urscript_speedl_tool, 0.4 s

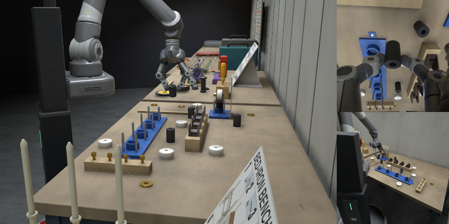R 17 295 1530, 0 98 -20, 98 -4 -19, 24, tips 0 -25 175, 30 101 174, 0 22 177, -30 101 174. Base. Camera 443, 0 26 97, 100 1 0

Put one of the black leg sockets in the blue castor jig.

speedl(in_tool([-0.136, -0.138, 0.117, 0.17, -0.02, 0.52]), a=5)
rq_move(239)
set_thumb([0.000, 0.000, 0.000])
set_index([0.000, -0.012, 0.004])
set_middle([0.000, 0.000, 0.000])
set_ring([0.000, -0.012, 0.004])
set_base([0.000, 0.000, 0.000])
